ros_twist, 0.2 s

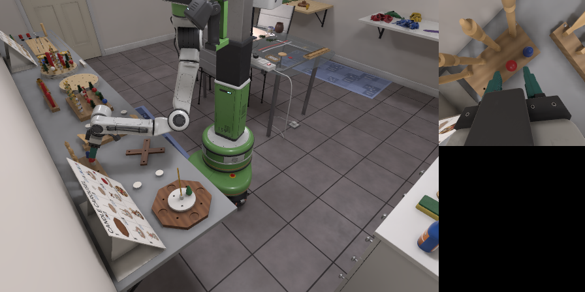R 792 -256 860, 28 -31 -91, -75 -66 0, 48. Base. Camera 1267 751 1718, -64 -39 -66, -53 85 1

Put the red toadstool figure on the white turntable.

twist: {linear: {x: 0.013, y: -0.012, z: -0.032}, angular: {x: 0.00, y: 0.00, z: 0.00}}
gripper: {position: 0.048}
cmd_vel: {linear: {x: 0.000, y: 0.000}, angular: {z: 0.00}}
